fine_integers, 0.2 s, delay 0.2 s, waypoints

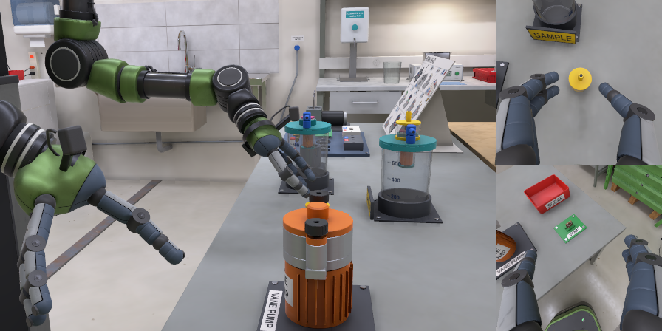R 495 -295 129, 69 -24 -68, -33 -94 0, 126, tips 0 -75 146, 12 74 147, -12 74 147. L 512 243 74, 62 18 -77, 27 -96 0, 60, tips 0 39 146, 12 -38 147, -12 -38 147. Base. Camera 810 -653 351, -41 88 -25, 91 41 -2
49498,-29469,12920,27224,-4590,11878,12610,0,-7485,14559,1151,7364,14674,-1151,7363,14674,51167,24269,7419,-28388,-3887,-10328,5952,0,3878,14573,1151,-3793,14651,-1152,-3775,14669,0,0,0

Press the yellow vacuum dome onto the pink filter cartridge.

49445,-29496,12932,27252,-4624,11885,12610,0,-7483,14560,1151,7360,14675,-1152,7360,14675,51392,24251,6838,-28379,-3787,-10395,5999,0,3902,14575,1152,-3827,14654,-1151,-3810,14672,1,-16,-1
